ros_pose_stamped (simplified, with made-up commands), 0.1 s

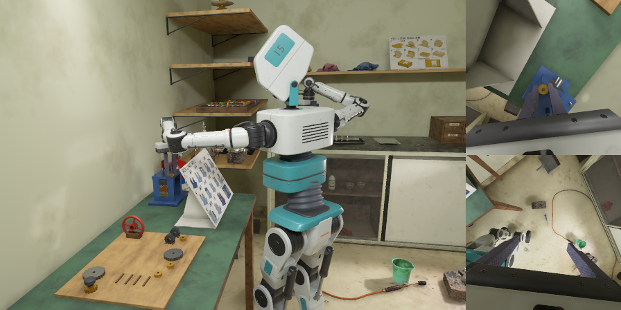R 300 -400 339, 0 0 -100, 0 -100 0, 128. L 558 351 167, 0 0 -100, 16 99 0, 25. Base. Camera -910 1092 659, 77 -60 -24, -62 -79 -2
right_pose: {position: {x: 0.3000, y: -0.4002, z: 0.3390}, orientation: {x: -1.000, y: 0.000, z: 0.000, w: 0.001}}
right_gripper: {position: 0.1280}
left_pose: {position: {x: 0.5577, y: 0.3509, z: 0.1672}, orientation: {x: -0.078, y: -0.997, z: 0.001, w: 0.002}}
left_gripper: {position: 0.0253}
base: {forward: 0.0000, left: 0.0000, turn_left: 0.000}

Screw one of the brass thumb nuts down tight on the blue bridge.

right_pose: {position: {x: 0.3001, y: -0.3999, z: 0.3391}, orientation: {x: -1.000, y: 0.000, z: 0.000, w: 0.001}}
left_pose: {position: {x: 0.5582, y: 0.3516, z: 0.1674}, orientation: {x: -0.035, y: -0.999, z: -0.002, w: 0.000}}
left_gripper: {position: 0.0364}
